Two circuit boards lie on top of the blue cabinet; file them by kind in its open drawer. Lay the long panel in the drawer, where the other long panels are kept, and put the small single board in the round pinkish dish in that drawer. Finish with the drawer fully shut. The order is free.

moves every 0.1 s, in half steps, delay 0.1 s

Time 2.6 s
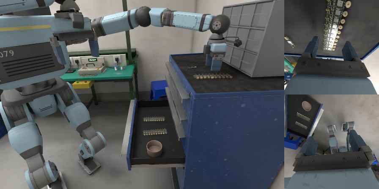C527 R449524364500600500428500431094e364493314 L579555419500600500491500400070e502496483

L506520499
L510536497
L512546496
L508540497
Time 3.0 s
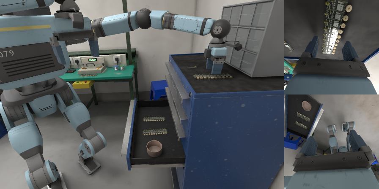C527 R449524365500600500428500431094e364493314 L581563419500600500491500400070e503501480

L502526498
L500512500
hold
hold
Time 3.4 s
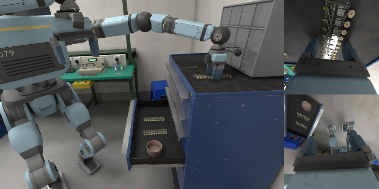C527 R449524364500600500428500431094e364493314 L581566419500600500491500400070e503503479

L500500500500500500471
hold
hold
hold
hold
